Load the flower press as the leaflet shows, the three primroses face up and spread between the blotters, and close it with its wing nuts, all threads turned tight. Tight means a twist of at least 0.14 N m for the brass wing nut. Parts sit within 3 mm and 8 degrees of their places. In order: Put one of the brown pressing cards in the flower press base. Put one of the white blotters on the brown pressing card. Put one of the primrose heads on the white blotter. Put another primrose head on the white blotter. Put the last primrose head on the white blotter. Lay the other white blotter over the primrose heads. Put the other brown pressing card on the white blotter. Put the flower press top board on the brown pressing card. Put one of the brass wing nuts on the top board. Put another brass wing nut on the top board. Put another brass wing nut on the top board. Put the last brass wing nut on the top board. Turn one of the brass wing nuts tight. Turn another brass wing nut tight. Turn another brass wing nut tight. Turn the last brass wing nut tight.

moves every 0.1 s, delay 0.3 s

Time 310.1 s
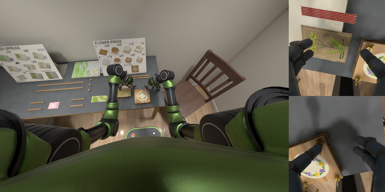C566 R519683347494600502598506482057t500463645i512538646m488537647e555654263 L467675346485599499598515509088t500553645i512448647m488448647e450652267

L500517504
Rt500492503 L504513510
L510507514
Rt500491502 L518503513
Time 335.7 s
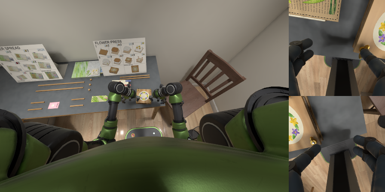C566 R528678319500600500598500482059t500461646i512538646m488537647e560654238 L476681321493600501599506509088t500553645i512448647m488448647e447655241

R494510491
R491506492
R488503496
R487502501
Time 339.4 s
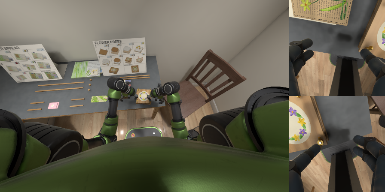C566 R524677319500600500598500482060t500460646i512538646m488537647e560654238 L472675322485599498598515510088t500553646i512448647m488448647e448655245

R500500498
R500500497 L500501499
hold
hold
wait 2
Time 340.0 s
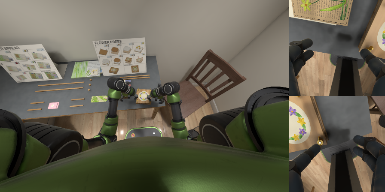C566 R524677319500600500598500482060t500460646i512538646m488537647e560654238 L472675322485599498598515510088t500553646i512448647m488448647e448655245

R499506499
R499511499
R499516499500500499500
R499517499
R500517499
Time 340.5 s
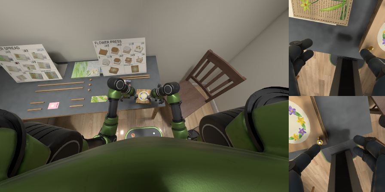C566 R524678319500600500598500482060t500460646i512538646m488537647e560654238 L472676322485599498598515510088t500553646i512448647m488448647e448655245

R500517499
R501518499
R501521499
R502521499499500498500
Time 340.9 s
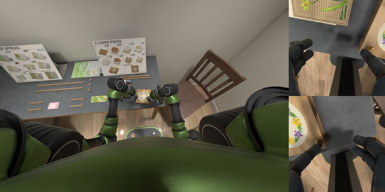C566 R524682319500600500598500482059t500461645i512538646m488537647e561654236 L472676322485599498598515510088t500553646i512448647m488448647e448655245

hold
Rt500497503
Rt500496503
hold
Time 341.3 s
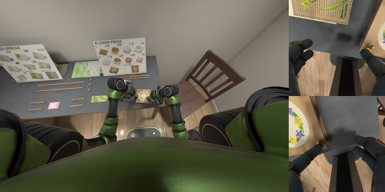C566 R523683320496600502598504482057t500463644i512538646m488537647e561654236 L472676322485599499598515510088t500553646i512448647m488448647e448655246

Rt500495504
L500501502
Rt500494504 L499506502
L499511503
L499516503
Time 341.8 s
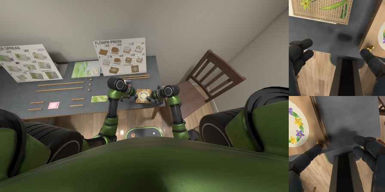C566 R523683320495600502598506483057t500463644i512538646m488537647e560654236 L472676322485599499598515510088t500553646i512448647m488448647e448655246

Rt500493503 L501516504
L505512509
L512507513
Rt500492503 L519503512
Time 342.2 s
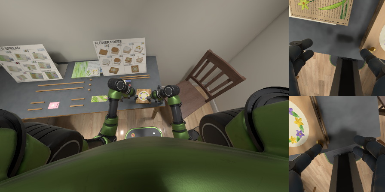C566 R523683320494600502598506483058t500463645i512538646m488537647e560654236 L472678323485599499598515510088t500553646i512448647m488448647e447655245

L524501506
L522501494t500502499
Rt500491503 L516501484t500503499
L504501476t500503499
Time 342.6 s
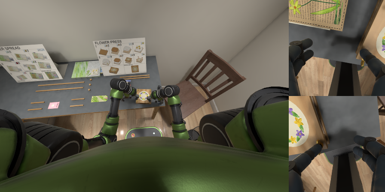C566 R523683320494600502598506483058t500463645i512538646m488537647e560654236 L474681325485599498598515510086t500551646i512448647m488448647e448655247

Rt500491503 L493500475t500503499
Rt500490503 L482500480t500503499
L476501488
L475501501t500499500
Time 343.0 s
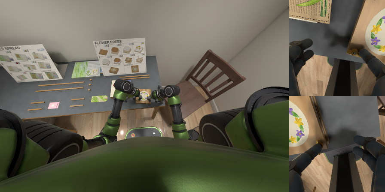C566 R523683320494600502598506483058t500462646i512538646m488537647e560654235 L480681322485599499598515510087t500552646i512448647m488448647e447655245

L478501513t500497501
Rt500490502 L487501523t500495501
L497501529t500494501
L509501529t500494501
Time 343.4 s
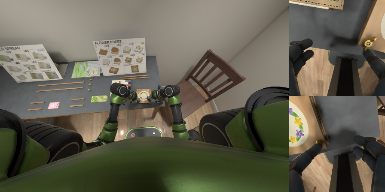C566 R523683320494600503598507483059t500462646i512538646m488537647e560654236 L474681317485599499598515510092t500558644i512448647m488448647e446655239

L518501524t500498501
Rt500490501 L524501512
Rt500489501 L525501500t500503500
L519501487t500504500
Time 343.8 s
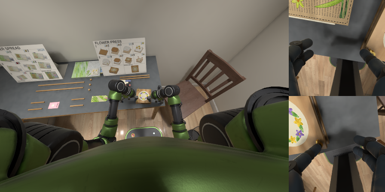C566 R524683320494600503598506482059t500462646i512538646m488537647e560654236 L472681323485599498598515509086t500551645i512448647m488448647e447655245

L510501478t500505499
L497501475t500505499
Rt500489502 L486501476t500505499
L478501485
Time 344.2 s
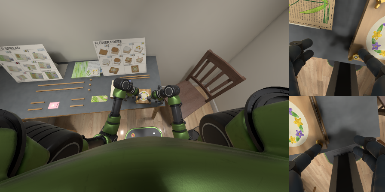C566 R524683320494600502598506483059t500462645i512538646m488537647e560653235 L479681325485599499598515510084t500550646i512448647m488448647e448655247

L474501495
L476501508t500498501
L482501519t500496501
L493501526t500494501
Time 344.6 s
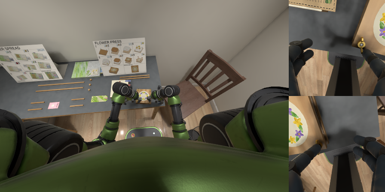C566 R523683320494600502598506483059t500461645i512538646m488537647e560653235 L477681317485599499598515510092t500557645i512448647m488448647e446655240

L503501530t500493501
L514502527
L522502519t500498500
L525501505
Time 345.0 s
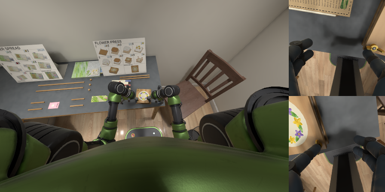C566 R524683321494600503598506482060t500461645i512538646m488537647e560654236 L471681320486599499599515509091t500556645i512448647m488448647e446655242

L523501492t500503499
L514501482t500505499
L503501475
L490501475t500505500
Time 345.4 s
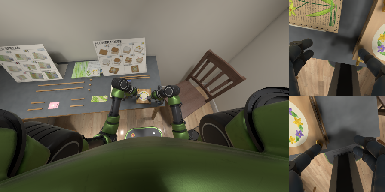C566 R524683320494600502598506483059t500461645i512538646m488537647e560653235 L477681326485599498598515510083t500549646i512448647m488448647e448655248

L481501480
Rt500489503 L475501491
L475501502
L480501515t500497500
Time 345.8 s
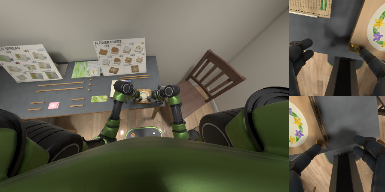C566 R524683320494600502598506483059t500461645i512538646m488537647e560653235 L479681319485599499598515510089t500554645i512448647m488448647e446655242

L488501523t500496500
Rt500489502 L495501525t500495501
L501501524t500495501
L506502519
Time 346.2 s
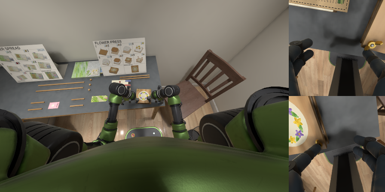C566 R524683320494600503598506483059t500461646i512538646m488537647e560654236 L472681318485599499598515510092t500558645i512448647m488448647e446655239

L512502513
L515501508t500502500
Rt500489501 L517501505t500503499
L518501504t500507499
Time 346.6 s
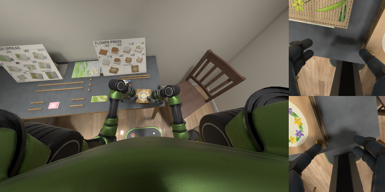C566 R524683320494600503598506482059t500461646i512538646m488537647e560653235 L472681324485599498598515509085t500550646i512448647m488448647e447655245

Rt500488501 L518501503t500511499
L515501502t500517499
L510501502t500522499
Rt500486502 L504501501t500527498
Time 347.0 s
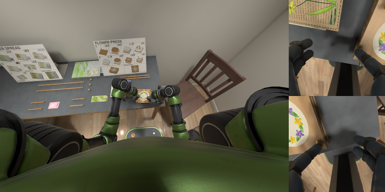C566 R524683320494600503598506482058t500462645i512538646m488537647e560654236 L476681325485599498598515510076t500541646i512448647m488448647e448655247

Rt500485502 L499501501t500530497
Lt500533496
Rt500485502 L501501501t500534495
Rt500485502 Lt500534494
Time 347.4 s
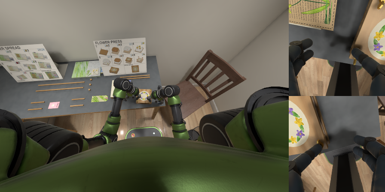C566 R524683320495600503598506482057t500463645i512538646m488537647e561653235 L479681326485599499598515510072t500537646i512448647m488448647e449655248

Rt500484502 Lt500534494
Lt500534493
Lt500535492
Rt500483502 L506501502t500536492
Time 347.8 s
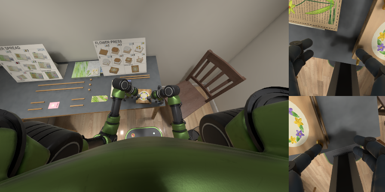C566 R524683320495600503598506482058t500462645i512538646m488537647e561654236 L477681325485599498598515510080t500545646i512448647m488448647e449655247

L499500502t500536491
L492498501500501499500t500537490
Rt500482502 L492495501
R501518499 L497490502
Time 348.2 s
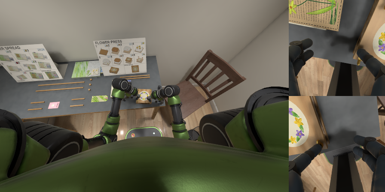C566 R524683320495600503598505482058t500462645i512538646m488537647e561653236 L476681325485599498598516510082t500547646i512448647m488448647e449655247

R501514499 L502484502
R501508499t500483502 L503479502t500521493
R500502499 L498477502504501497500t500518494
R500488499t500497501 L488477502507501496500t500490503
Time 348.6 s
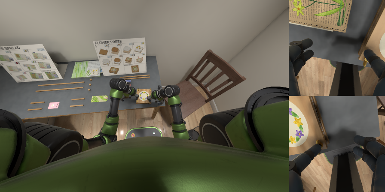C566 R524683320495600502598506482059t500462645i512538646m488537647e561653235 L472681325484599498598516510096t500561645i512448647m488448647e448655246

R499482499t500502500 L477475503513501495500t500477507
R499477499t500511499 L469471503517501493500t500477506
R502475500501500499500t500513498 L464467504520501493500t500485503
R506474501502500500500t500511499 L462465505521501493500
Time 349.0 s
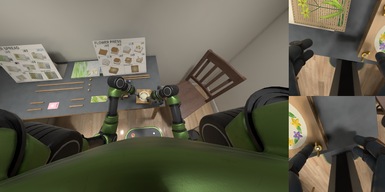C566 R524684319498600500598502482075t500445647i512538646m488537647e560654235 L472674325486599501599514510112t500577639i512448647m488448647e448655246

R516471505506500500500t500506499 L462465506521501493500
R527467509509500501500 L464466506520501493500
R537462513513500501500 L469471504517501494500
R544459515516500501500t500501500 L476478503514500496500
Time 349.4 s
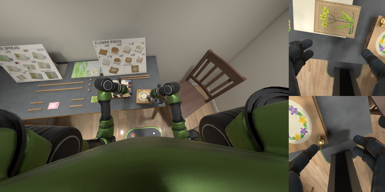C566 R525676319500600501598500482063t500458646i512538646m488537647e560654238 L462664327494598520599504510089t500555645i512448647m488448647e447655241

R545459516516500501500 L485486501509500498500
R543461515516500501500
R535469512513500501500
R526477508510500500500
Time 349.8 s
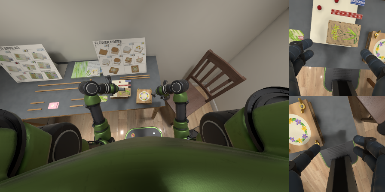C566 R534665323498599512598504482060t500460645i512538646m488537647e558654239 L452655329501592539599495509088t500554646i512448647m488448647e448655238

R516486505
hold
hold
R501499499
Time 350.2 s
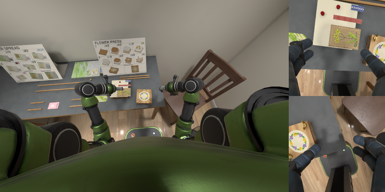C566 R546655328497596527598508483059t500461646i512538646m488537647e556654241 L450653330502590543599494509088t500554646i512448647m488448647e448655237

hold
hold
hold
hold
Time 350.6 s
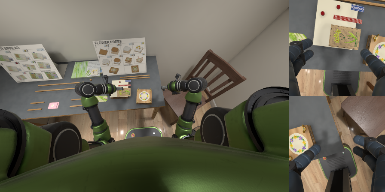C566 R548653329497596529598508483059t500461646i512538646m488537647e556655242 L450653330501591543599494509088t500554646i512448647m488448647e448655237

hold
hold
hold
hold
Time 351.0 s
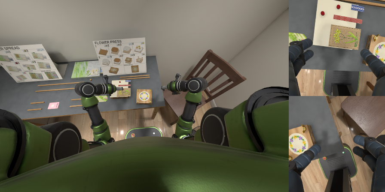C566 R548653329497596529598508483059t500461646i512538646m488537647e556655242 L450653330501591542599494509088t500554646i512448647m488448647e448655237

hold
hold
hold
hold
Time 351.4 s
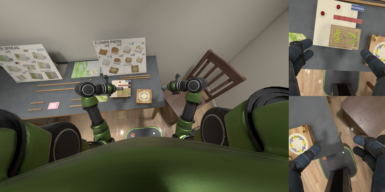C566 R548653328497596529598508483059t500461646i512538646m488537647e556655242 L450653330501591542599494509088t500554646i512448647m488448647e448655237

done
